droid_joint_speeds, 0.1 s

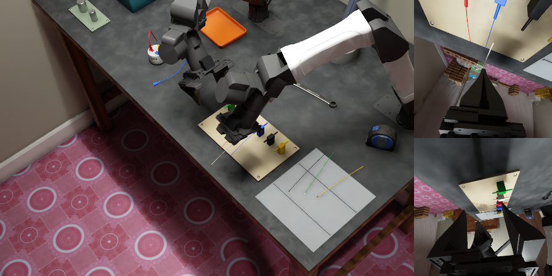R joints 22 27 80 58 58 -63, 440 -84 891, 1 58 -82, -100 1 0, 75. L joints 26 26 84 39 95 30, 487 80 883, 49 -15 -86, -4 98 -20, 1. Camera 947 675 1933, -32 -50 -81, -77 63 -9

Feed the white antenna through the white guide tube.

[0.00, 0.00, 0.00, 0.00, 0.00, 0.00, 0.00, 0.26, 0.67, -0.94, 0.20, -0.11, 0.22, 1.00]
